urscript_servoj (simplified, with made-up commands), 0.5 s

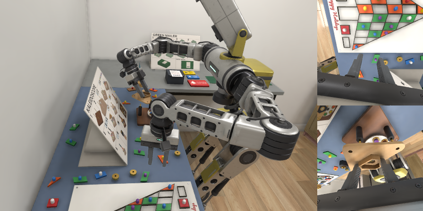R joints 85 42 -88 90 -60 96 -101, 388 -147 146, -50 28 -82, -50 -87 0, 48. L joints 106 77 -106 113 -87 89 -67, 380 354 152, 0 0 -100, 97 -22 0, 35. Torso joints 373. Base. Camera 489 899 675, -15 -86 -49, -99 12 9
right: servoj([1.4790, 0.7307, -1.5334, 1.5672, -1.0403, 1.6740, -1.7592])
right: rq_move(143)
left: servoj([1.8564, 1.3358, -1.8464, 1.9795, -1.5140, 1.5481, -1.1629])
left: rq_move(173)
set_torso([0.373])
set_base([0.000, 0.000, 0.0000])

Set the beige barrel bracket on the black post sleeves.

right: servoj([1.4629, 0.7366, -1.5375, 1.5838, -1.0531, 1.6536, -1.7577])
right: rq_move(155)
set_base([0.000, 0.000, -0.0001])
